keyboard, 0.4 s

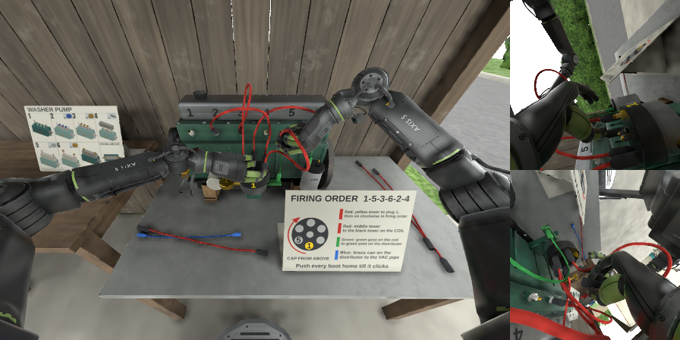R 79 255 426, -78 34 53, -21 66 -72, 12, tips 14 32 124, 24 59 125, 5 61 125, -10 43 56, -22 42 51. L -5 355 406, 64 41 64, -74 12 66, 57, tips 14 -11 124, 24 -82 126, 7 -85 126, -10 -42 59, -22 -41 54. Base. Head 0 41. Camera 676, 0 66 75, 100 0 0

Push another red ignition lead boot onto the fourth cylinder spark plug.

R> d3 f33 s5 i6 q4 l2 x12 L> a31 r20 s35 z12 thumb 0 -1 0 middle 0 1 0 ring 0 0 3 little 0 0 3
